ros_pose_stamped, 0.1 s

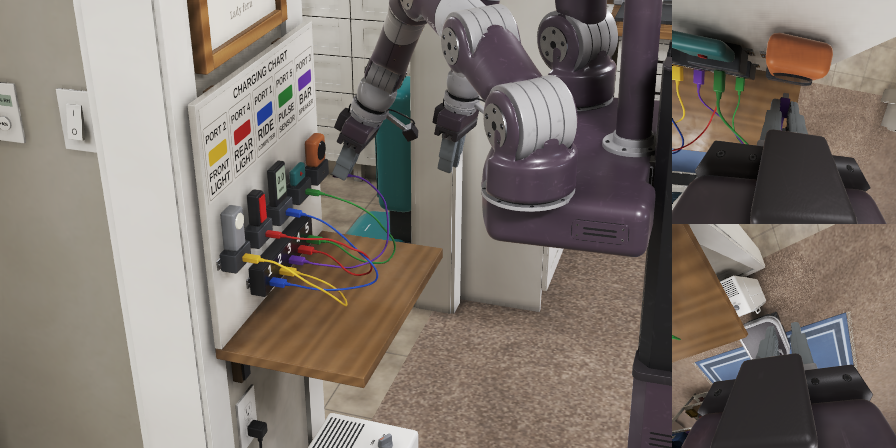R 348 -347 130, 18 -3 -98, -17 -98 0, 22. L 510 -177 168, 41 0 -91, -1 -100 0, 13. Base. Camera -161 1501 983, 34 -82 -46, -93 -36 -4
right_pose: {position: {x: 0.3480, y: -0.3471, z: 0.1297}, orientation: {x: 0.992, y: -0.087, z: 0.091, w: 0.006}}
right_gripper: {position: 0.0216}
left_pose: {position: {x: 0.5099, y: -0.1770, z: 0.1681}, orientation: {x: 0.978, y: -0.003, z: 0.207, w: 0.000}}
left_gripper: {position: 0.0127}
base: {forward: 0.0000, left: 0.0000, turn_left: 0.000}

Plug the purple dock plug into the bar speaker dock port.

right_pose: {position: {x: 0.3484, y: -0.3470, z: 0.1295}, orientation: {x: 0.992, y: -0.087, z: 0.091, w: 0.006}}
left_pose: {position: {x: 0.5160, y: -0.1766, z: 0.1687}, orientation: {x: 0.978, y: -0.003, z: 0.210, w: 0.001}}
left_gripper: {position: 0.0000}
base: {forward: 0.0002, left: 0.0000, turn_left: 0.000}
